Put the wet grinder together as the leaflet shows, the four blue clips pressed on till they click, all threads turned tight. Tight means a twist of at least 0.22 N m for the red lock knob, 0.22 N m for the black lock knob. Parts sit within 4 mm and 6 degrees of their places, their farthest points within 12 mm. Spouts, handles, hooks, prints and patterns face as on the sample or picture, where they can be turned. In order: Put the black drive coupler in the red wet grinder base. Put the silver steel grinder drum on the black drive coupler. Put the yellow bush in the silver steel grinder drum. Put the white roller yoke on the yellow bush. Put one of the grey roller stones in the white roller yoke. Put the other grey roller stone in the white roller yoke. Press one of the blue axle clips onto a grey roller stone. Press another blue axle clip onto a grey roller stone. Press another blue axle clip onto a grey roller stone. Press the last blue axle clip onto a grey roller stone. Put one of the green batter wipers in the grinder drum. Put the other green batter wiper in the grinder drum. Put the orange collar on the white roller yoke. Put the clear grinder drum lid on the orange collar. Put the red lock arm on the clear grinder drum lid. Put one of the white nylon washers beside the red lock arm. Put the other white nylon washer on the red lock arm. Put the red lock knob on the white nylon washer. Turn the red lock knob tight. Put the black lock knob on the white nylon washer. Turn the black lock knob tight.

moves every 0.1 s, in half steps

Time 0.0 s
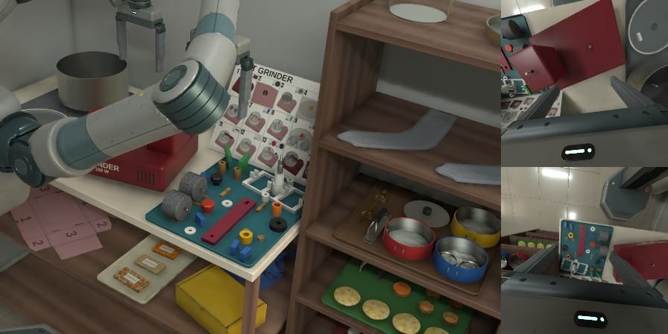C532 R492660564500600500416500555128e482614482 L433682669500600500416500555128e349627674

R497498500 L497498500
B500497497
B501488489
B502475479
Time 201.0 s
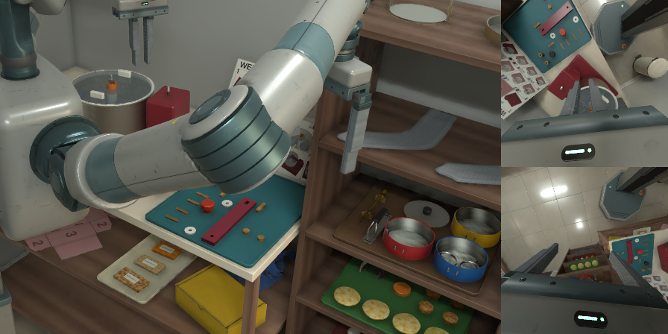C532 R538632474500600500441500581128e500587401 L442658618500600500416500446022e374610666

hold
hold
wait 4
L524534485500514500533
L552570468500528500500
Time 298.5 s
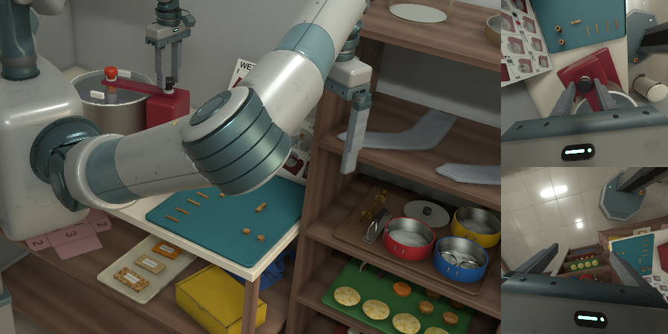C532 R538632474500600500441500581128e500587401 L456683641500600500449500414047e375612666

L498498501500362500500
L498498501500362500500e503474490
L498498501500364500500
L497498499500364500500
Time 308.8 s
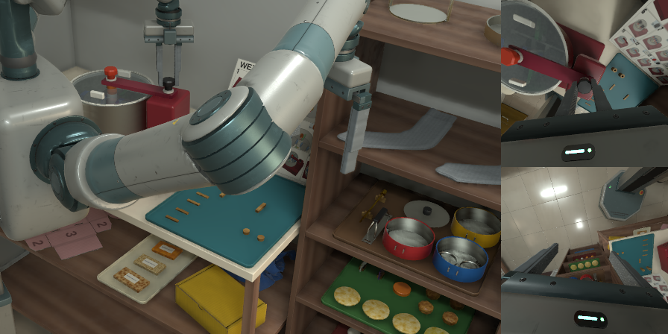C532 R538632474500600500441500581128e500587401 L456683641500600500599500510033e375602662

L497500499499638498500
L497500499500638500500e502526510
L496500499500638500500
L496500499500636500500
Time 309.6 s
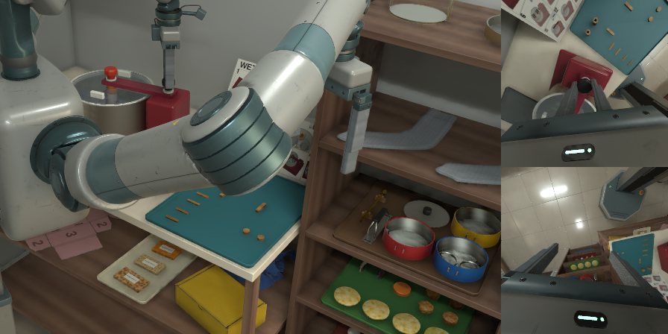C532 R538632474500600500441500581128e500587401 L456683641500600500510500401033e375610665

L496500501500638500500e503522508
L496500501500636500500
L494500502500636500500
L494500502500638500500e504518505
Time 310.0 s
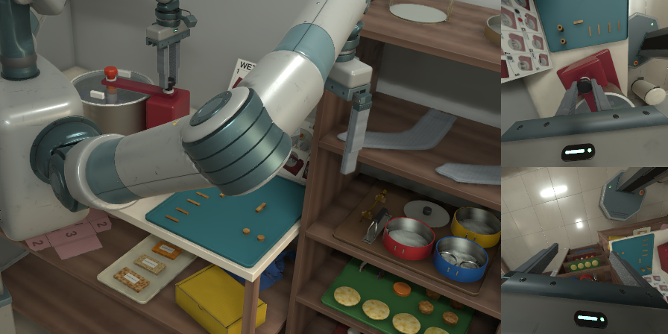C532 R538632474500600500441500581128e500587401 L456683641500600500437500422033e375614667

L494500502500638500500
L495500504500638500500
L495500504500636500500e506518504
L497500503500636500500
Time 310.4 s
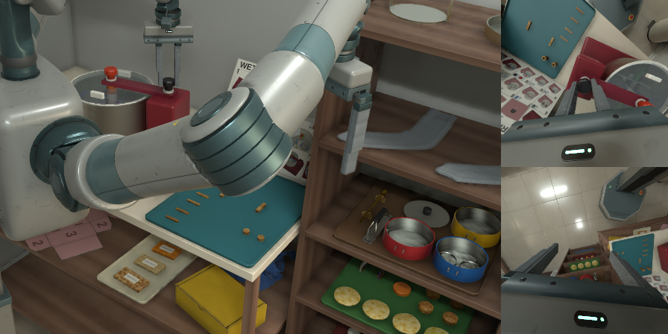C532 R538632474500600500441500581128e500587401 L456683640500600500401500490033e375617668

L497500503500636500500
L497500503500638500500e506518504
L497500503500638500500
L497500503500638500500
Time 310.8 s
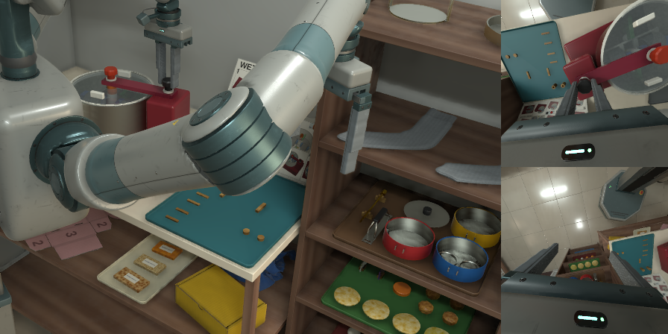C532 R538632474500600500441500581128e500587401 L456683641500600500423500563033e375620668

L497500503500636500500e505512502
L497500503500636500500
L499500503502630499500
L499500503502594499500
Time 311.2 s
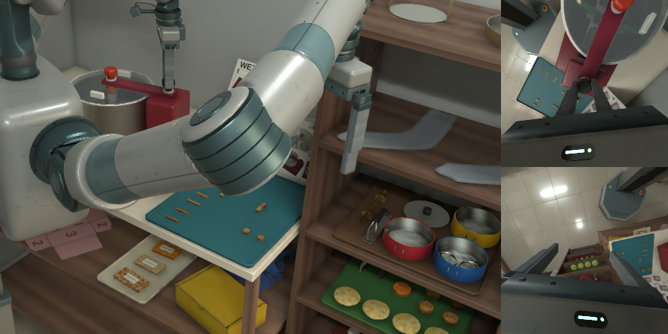C532 R538632474500600500441500581128e500587401 L456683641500600500488500599033e376622669

L499500503500552500500
hold
hold
hold
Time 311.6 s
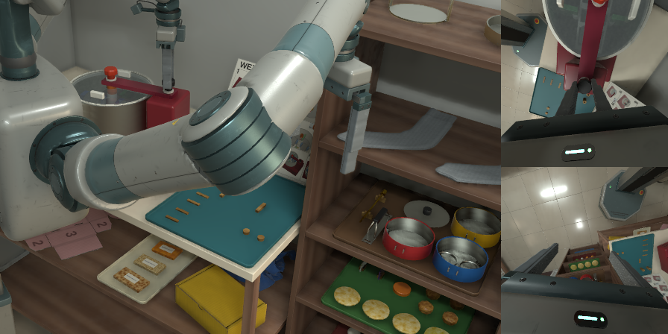C532 R538632474500600500441500581128e500587401 L456683641500600500502500600033e376623669

hold
L499498503502498499514
hold
hold
L497498499500500500500
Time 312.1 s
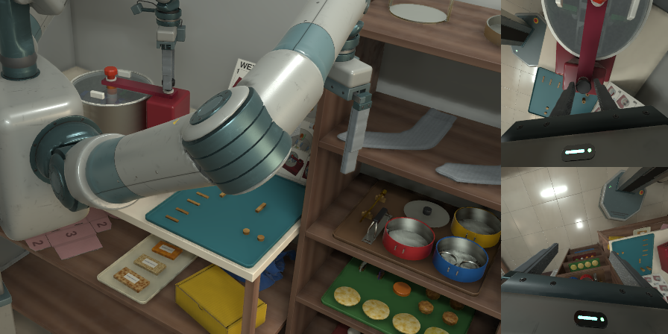C532 R538632474500600500441500581128e500587401 L456683641500600500502500600047e376623669

L497498497500476500500
L497498497500436500500e501490497
L497498499500396500500
L497498499500374500500e499482496
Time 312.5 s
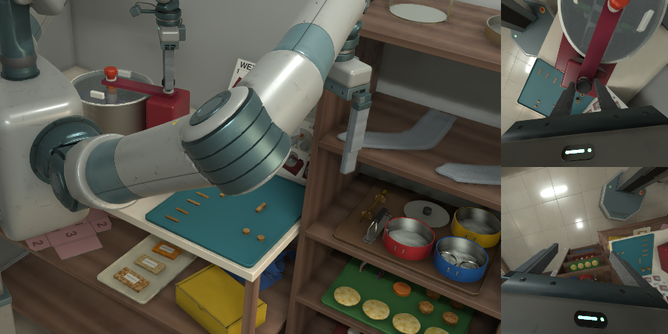C532 R538632474500600500441500581128e500587401 L456683641500600500474500597047e376622669

L497498499500364500500
L497498499500362500500
L497498499499362498500e499484496
L498500501499364498500
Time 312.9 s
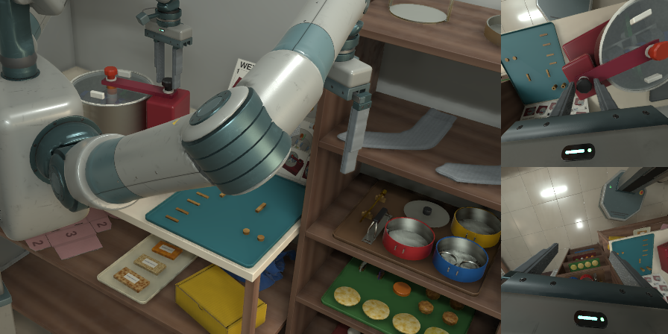C532 R538632474500600500441500581128e500587401 L456683641500600500414500550047e376620668

L498498501499364498500
L497498499500364500500e501482496
L497498499500362500500
L497498499500362500500e502478493
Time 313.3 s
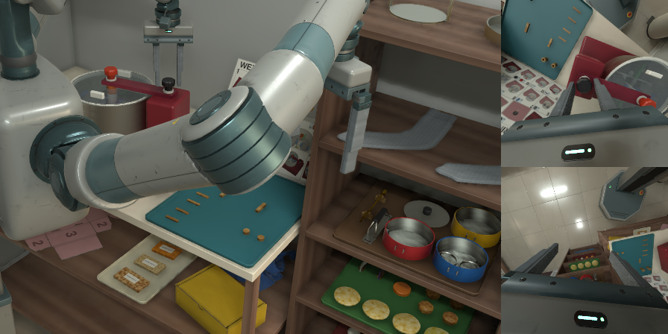C532 R538632474500600500441500581128e500587401 L456683641500600500403500475047e375617668

L497498499500362500500
L497500499500364500500e500480494
L498498501500364500500
L498500501500364500500
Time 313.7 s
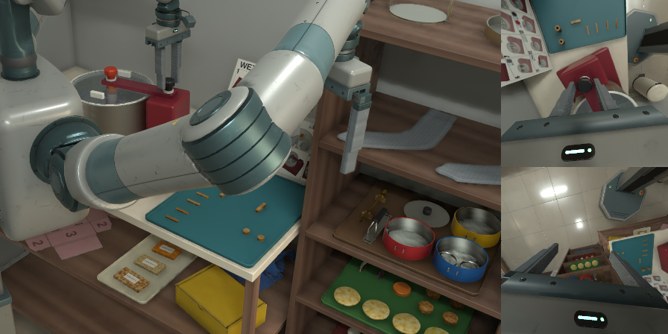C532 R538632474500600500441500581128e500587401 L456683641500600500449500414047e375613667

L498498501499362498500e500480494
L497498499499362498500
L497498499500362500500
L497498499500364500500e503476490
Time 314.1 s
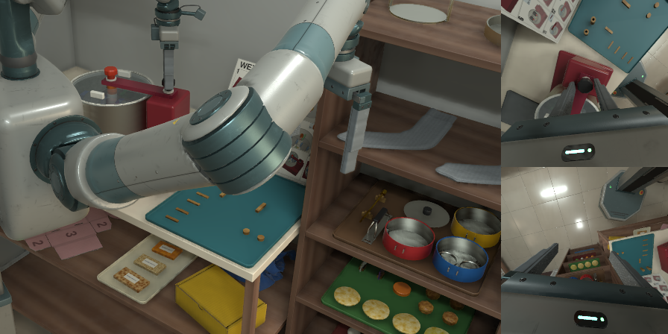C532 R538632474500600500441500581128e500587401 L456683641500600500525500403047e374610666

L497500499500364500500
L497498499502364499500
L497498499500362500500e503476490
L497498499500362500500
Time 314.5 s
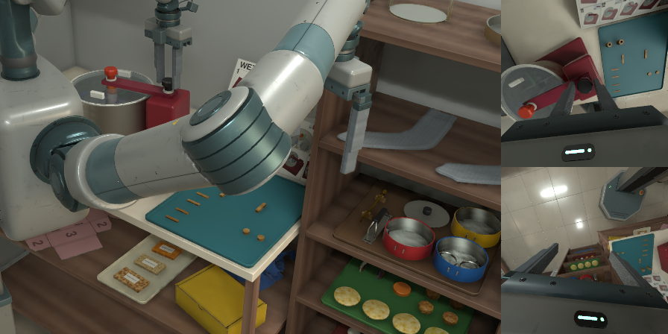C532 R538632474500600500441500581128e500587401 L456683641500600500586500449047e374607664

L497498499500362500500
L497498499500364500500e504472488
L498498501500364500500
L498498501500364500500
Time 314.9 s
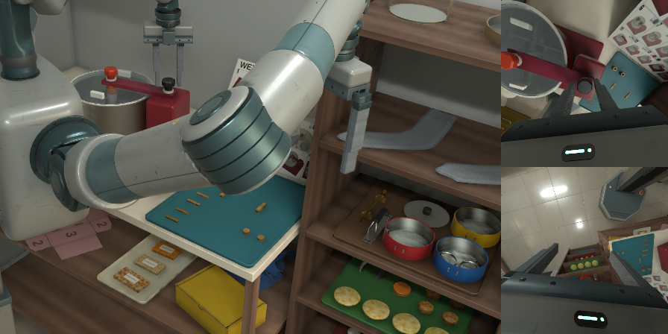C532 R538632474500600500441500581128e500587401 L456683641500600500597500525047e374602662

L497498499500386500500
L497498499500428500500
hold
L498498501500490500500
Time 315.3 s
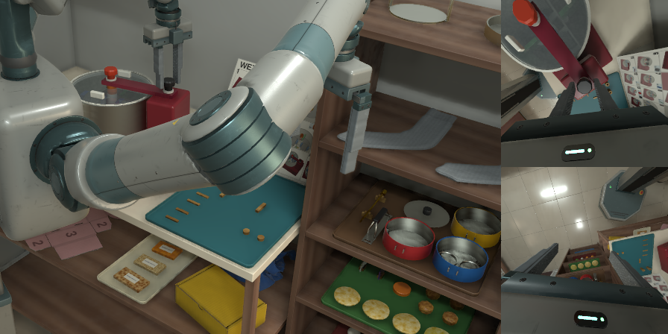C532 R538632474500600500441500581128e500587401 L456683641500600500573500569047e375599661

L498498501500498500473
hold
hold
hold
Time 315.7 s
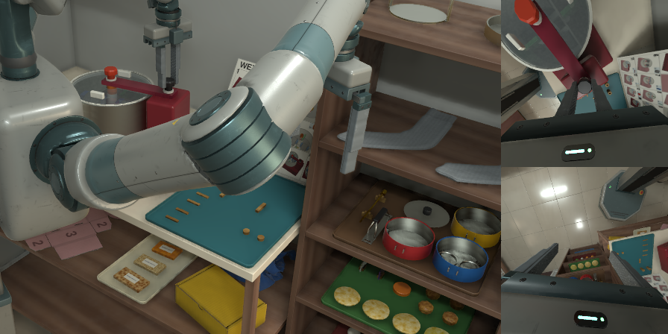C532 R538632474500600500441500581128e500587401 L456683641500600500572500570033e375599661

hold
hold
L498498501500544500500e503506503
L498498501500588500500
L498498501500622500500
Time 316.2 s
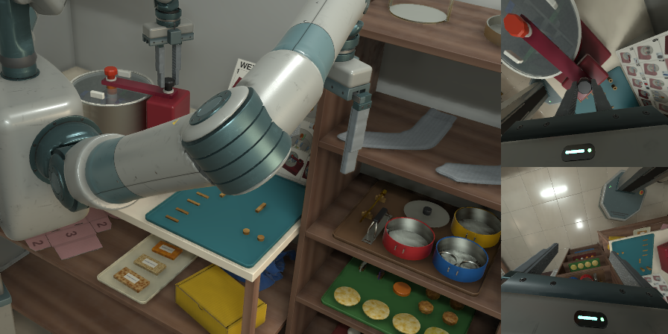C532 R538632474500600500441500581128e500587401 L456683641500600500588500547033e375600661

L498498501500632500500e502526512
L497498499500636500500
L497498499500638500500
L497498499500638500500e502524510
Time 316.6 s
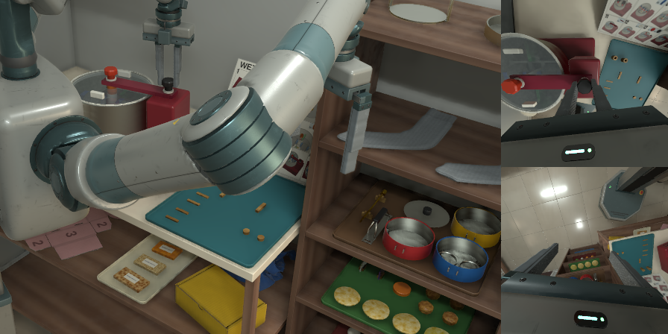C532 R538632474500600500441500581128e500587401 L456683641500600500596500471033e375605664

L496498499500638500500
L496498499500636500500
L496498499500636500500e501522508
L496498499500636500500
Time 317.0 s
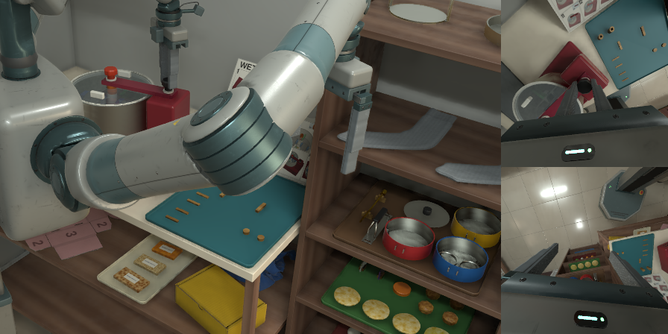C532 R538632474500600500441500581128e500587401 L456683641500600500548500412033e375609665

L496498499500638500500
L496498499500638500500e503520508
L496498501500638500500
L494498502500638500500
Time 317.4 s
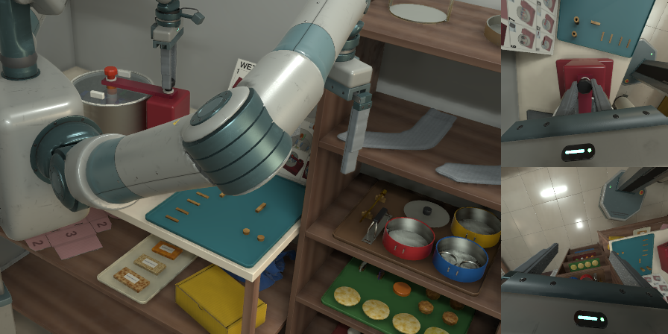C532 R538632474500600500441500581128e500587401 L456683641500600500471500404033e375612666

L494498502500638500500e502518506
L494498502500636500500
L494498502500636500500
L495498504500636500500e504518505
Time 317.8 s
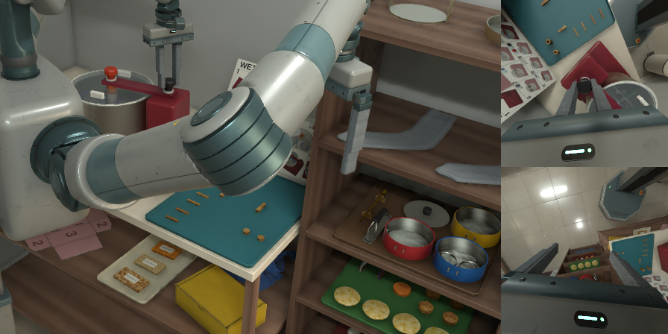C532 R538632474500600500441500581128e500587401 L456683640500600500412500452033e375616667

L495498504500638500500
L497498503500638500500
L497498503500638500500e508518504
L497498503500636500500
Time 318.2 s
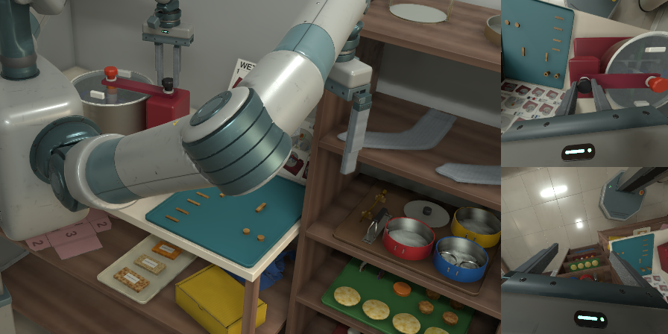C532 R538632474500600500441500581128e500587401 L456683640500600500404500529033e375619668

L497498503500636500500e505512502
L497498503500636500500
L497498503500638500500
L497498503500638500500e505514502
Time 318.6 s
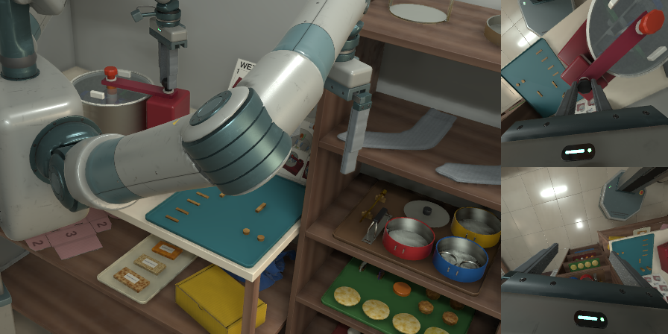C532 R538632474500600500441500581128e500587401 L456683641500600500452500588033e376621669

L499498503500630500500
L499498503500594500500
hold
hold
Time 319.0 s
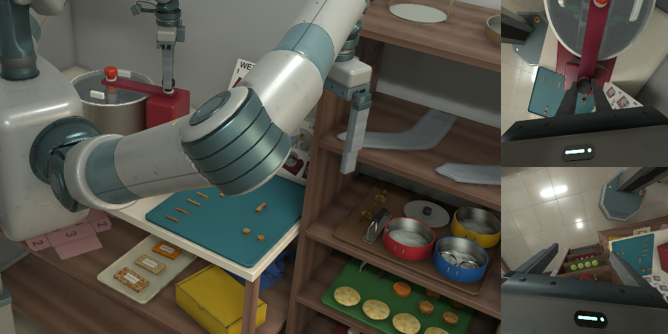C532 R538632474500600500441500581128e500587401 L456683641500600500501500600033e376623669

hold
hold
hold
L499498503500500500514
hold
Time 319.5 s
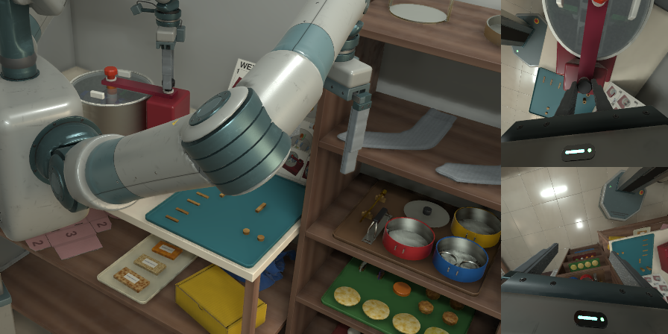C532 R538632474500600500441500581128e500587401 L456683641500600500502500600047e376623669

hold
hold
L497498497500476500500
L497498497500434500500e499488498
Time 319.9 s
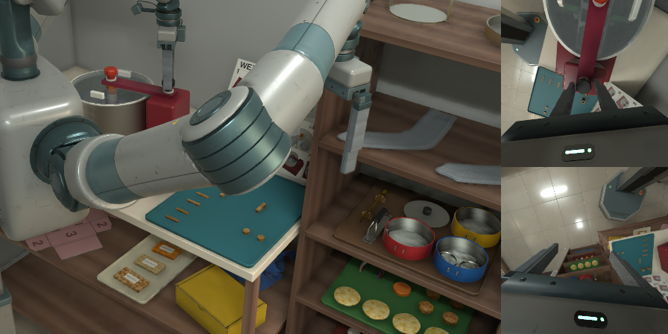C532 R538632474500600500441500581128e500587401 L456683641500600500496500600047e376623669

L497500497500394500500
L497500499500372500500
L497500499500366500500e503488497
L498498501500364500500
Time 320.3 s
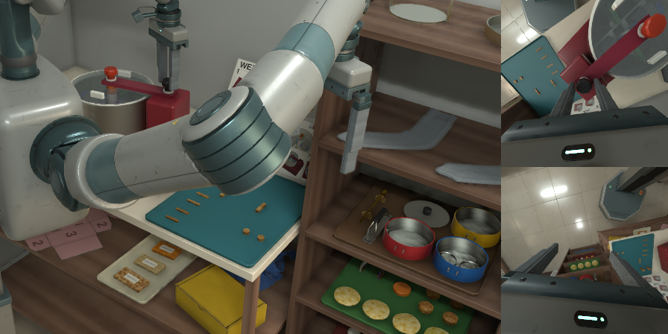C532 R538632474500600500441500581128e500587401 L456683641500600500432500573047e376621669

L498496501500364500500e502482495
L497498499500362500500
L497498499500362500500e498478494
L497498499500362500500
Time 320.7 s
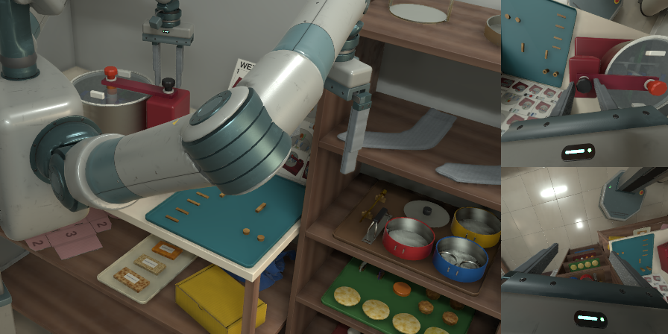C532 R538632474500600500441500581128e500587401 L456683641500600500400500504047e375618668

L497498499500364500500
L497498499500364500500
L497498499500364500500e501482496
L498500501500362500500
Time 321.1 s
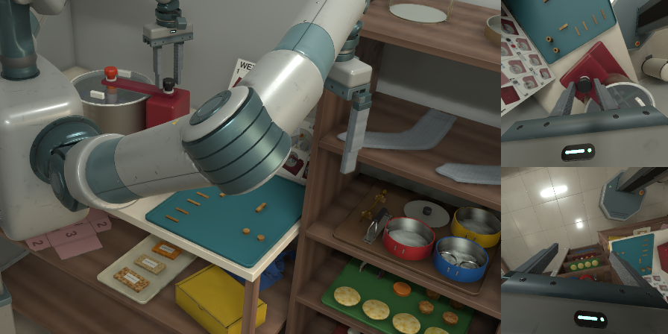C532 R538632474500600500441500581128e500587401 L456683641500600500426500432047e375616667

L498498501502362499500
L498498501502362499500e500480494
L497498499500364500500
L497498499499364498500e499476492
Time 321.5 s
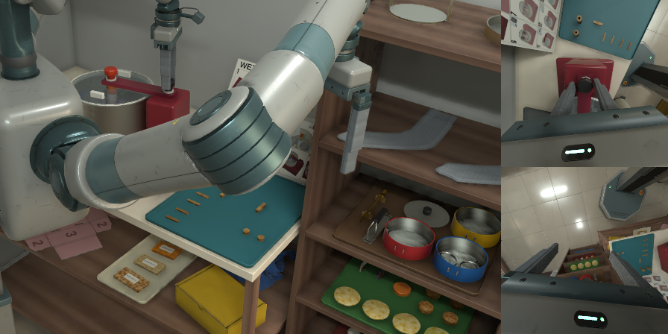C532 R538632474500600500441500581128e500587401 L456683641500600500496500400047e375612666

L497498499500364500500
L497498499500362500500
L497500499500362500500e503478490
L497498499500362500500
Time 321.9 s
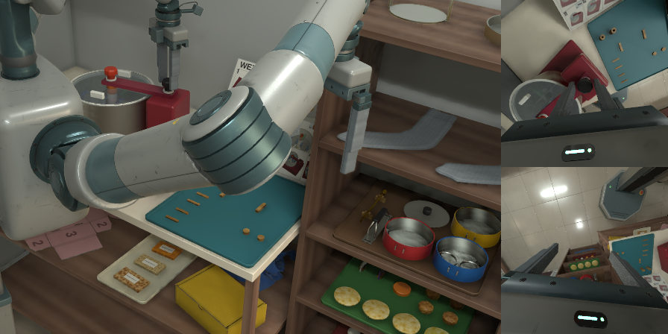C532 R538632474500600500441500581128e500587401 L456683641500600500568500427047e375609665

L498498501500364500500
L497498499500364500500e503474490
L497498499500364500500
L497498499500362500500
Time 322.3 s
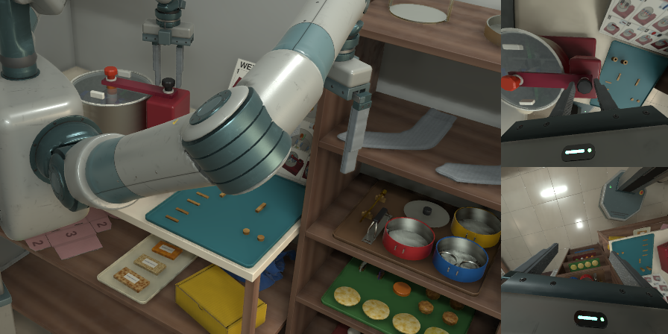C532 R538632474500600500441500581128e500587401 L456683641500600500600500496047e374605663

L498498501500362500500e504472488
L498498501500362500500
L498498501500386500500
L497498499500428500500
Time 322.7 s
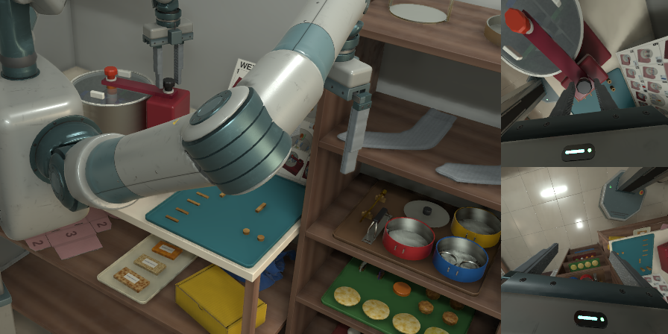C532 R538632474500600500441500581128e500587401 L456683641500600500577500564047e374600662

hold
hold
L497500499500498500473
hold
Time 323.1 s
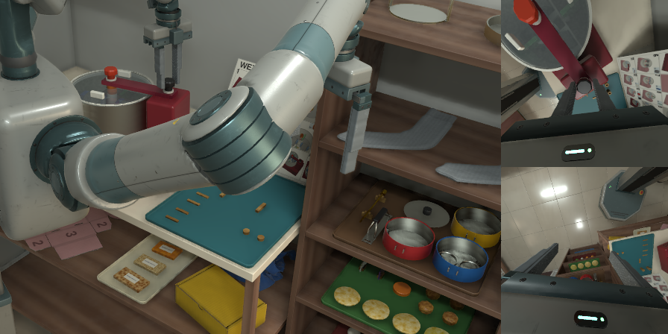C532 R538632474500600500441500581128e500587401 L456683641500600500572500570033e375600661

hold
hold
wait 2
L498498501500544500500
L498498501502586499500
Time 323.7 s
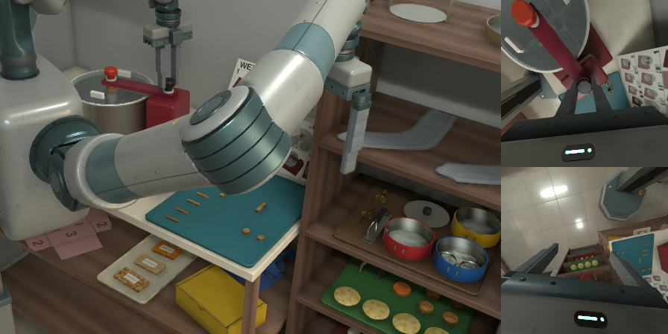C532 R538632474500600500441500581128e500587401 L456683641500600500579500561033e375600661

L498500501502620499500e503522509
L498500501502630499500
L497500499502632499500
L497498499500632500500
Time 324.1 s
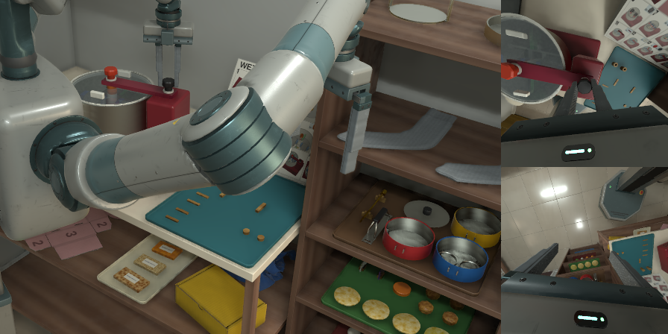C532 R538632474500600500441500581128e500587401 L456683641500600500600500493033e375604663

L497498499500634500500e503524509
L496500499500634500500
L496500499500634500500
L496500499500634500500e501520508
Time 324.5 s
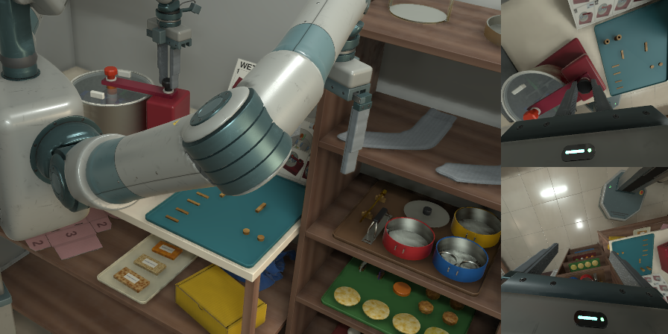C532 R538632474500600500441500581128e500587401 L456683641500600500567500426033e375608665

L496500499500634500500
L496500499500634500500
L496500501500632500500e503522508
L496498501500632500500
